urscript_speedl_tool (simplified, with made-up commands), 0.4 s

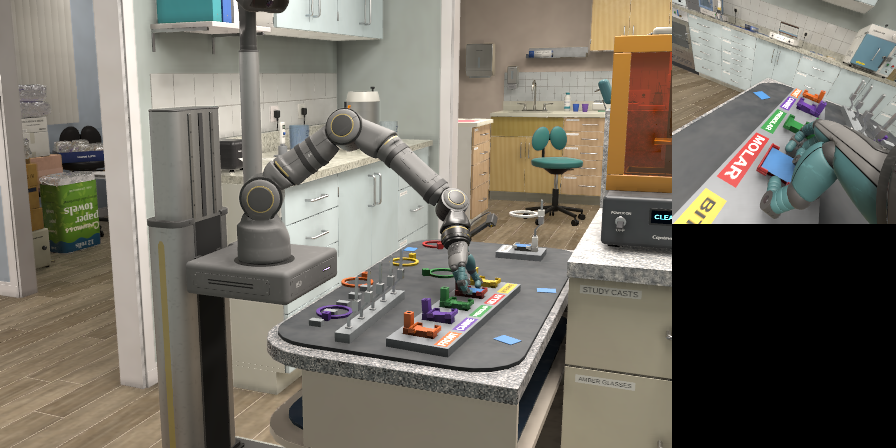R 286 449 1507, 39 89 -23, -51 0 -86, 24, tips 13 13 91, 14 64 92, 5 37 58. Base. Camera 481, 0 19 98, 100 1 0

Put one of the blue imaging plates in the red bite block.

speedl(in_tool([0.010, 0.000, -0.015, 0.00, 0.00, 0.00]), a=5)
rq_move(173)
set_thumb([0.000, 0.000, 0.000])
set_index([0.000, 0.000, 0.000])
set_middle([0.001, 0.000, 0.012])
set_base([0.000, 0.000, 0.000])
